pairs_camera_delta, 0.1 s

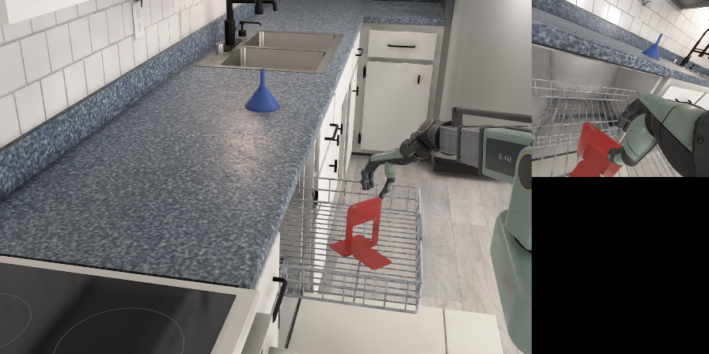R 299 34 1648, -23 92 33, -67 -40 63, 40, tips 15 19 124, 21 74 126, 4 74 125, -12 75 122. Camera 1518, 0 -91 -42

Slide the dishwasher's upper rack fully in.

position x=+67 y=+4 z=+1 rotation rx=+6.3 ry=-8.6 rz=-2.4 thumb thumb_x=+0 thumb_y=+0 thumb_z=+0 index index_x=+0 index_y=+0 index_z=+0 middle middle_x=+0 middle_y=+0 middle_z=+0 ring ring_x=+0 ring_y=+0 ring_z=+0
